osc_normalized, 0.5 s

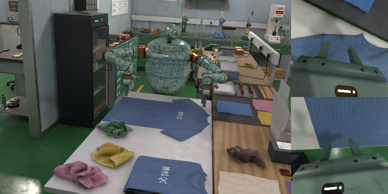R 480 -276 870, 0 0 -100, 99 12 0, 56. L 521 313 861, 0 -1 -100, 99 11 0, 56. Base. Camera 2539 157 1599, -93 -13 -34, -15 99 5

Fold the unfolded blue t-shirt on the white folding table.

[0.084, -0.151, -0.244, 0.004, 0.008, -0.244, -0.02, 0.022, -0.018, -0.197, 0.000, 0.007, -0.232, -0.02, 0.000, 0.000, 0.000]
